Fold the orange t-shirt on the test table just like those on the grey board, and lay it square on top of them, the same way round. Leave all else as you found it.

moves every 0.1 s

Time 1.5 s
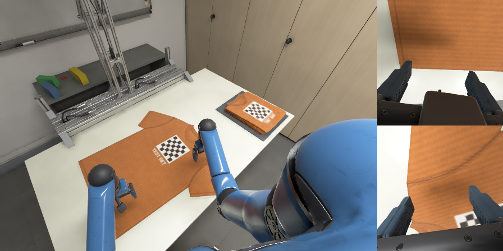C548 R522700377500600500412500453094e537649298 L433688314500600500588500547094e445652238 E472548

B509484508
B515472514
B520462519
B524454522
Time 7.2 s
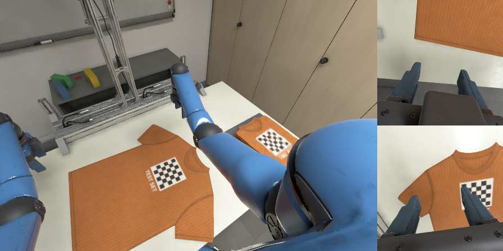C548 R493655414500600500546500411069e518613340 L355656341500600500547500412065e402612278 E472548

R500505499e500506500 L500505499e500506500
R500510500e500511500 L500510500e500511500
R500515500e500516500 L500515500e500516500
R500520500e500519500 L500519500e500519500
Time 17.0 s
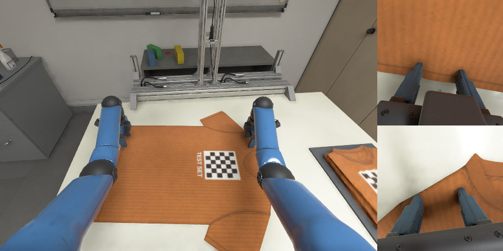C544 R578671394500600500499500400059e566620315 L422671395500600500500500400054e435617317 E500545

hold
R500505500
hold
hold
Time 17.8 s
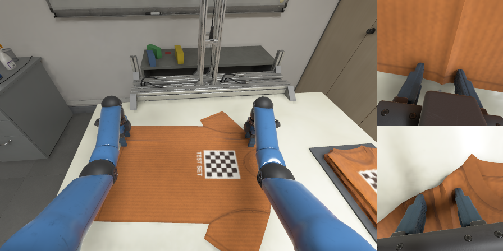C544 R578671393500600500499500400050e566620315 L422671395500600501500501400054e435617317 E500545

hold
hold
hold
R500505500500500500494 L501503500500500500495
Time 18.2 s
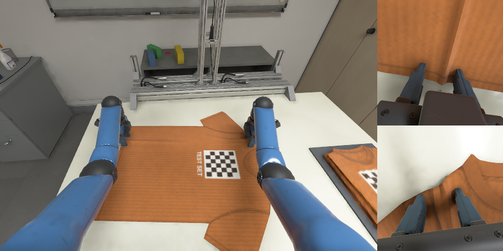C544 R579671393500600500499500400050e566620315 L422671395500600501500501400045e435617317 E500545

hold
R500504500
L500503501
hold
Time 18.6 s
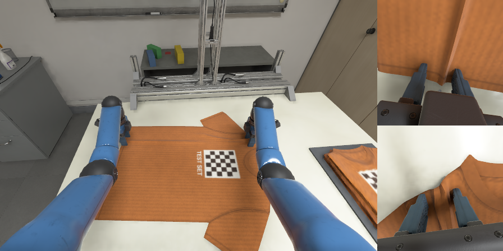C544 R578671393500600500500500400044e566620315 L422671395500600501500501400044e436617317 E500545

hold
R500504500500500500495 L500503500500500500494
L500504500
hold
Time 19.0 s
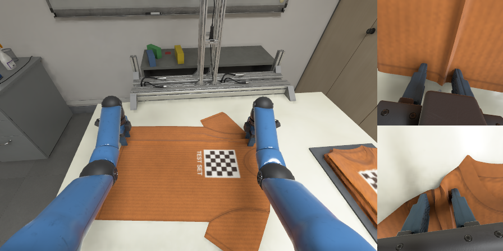C544 R578671393500600501500501400039e566620315 L422671395500600501500501400044e436618317 E500545

R500505500
hold
hold
R500505500499500500495 L500504500499500500495
hold
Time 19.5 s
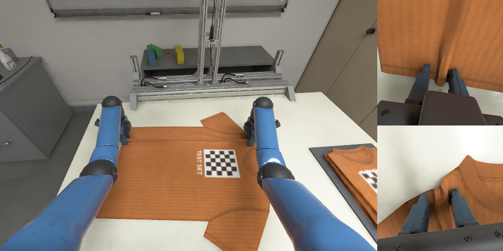C544 R578671394500600500500500400039e567620315 L422671395500600500500500400034e436617317 E500545

R500504500
hold
R500505500
hold
L500503501500500500504
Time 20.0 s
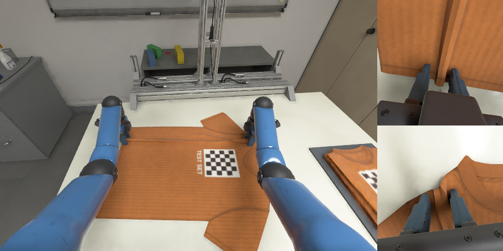C544 R578671394500600500500500400034e567620315 L422671395500600500500500400034e436617317 E500545

hold
R501505500500500500495 L500504500500500500495
hold
L500503500
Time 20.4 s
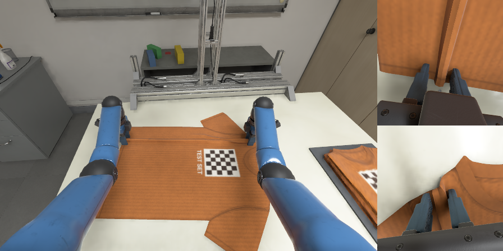C544 R579671394500600500500500400030e567620315 L422671395500600501500501400038e436617317 E500545

R500505500
hold
hold
R500505500500500500494 L500503500500500500495
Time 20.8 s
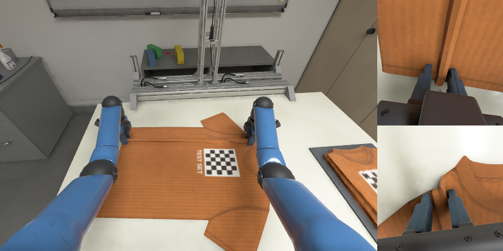C544 R579671394500600500500500400030e567620315 L422671395500600500500500400029e436617317 E500545

hold
hold
hold
R500505500500500500495 L500503501499500500494
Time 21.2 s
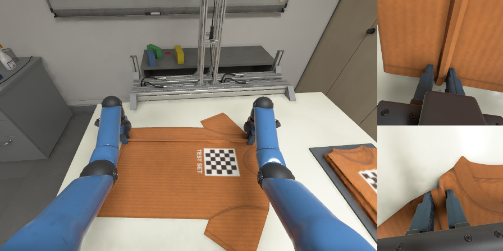C544 R579671394500600500500500400024e567620315 L422671395500600501500501400024e436618316 E500545

hold
L500504500
hold
R500505500499500500495 L500503500500500500495
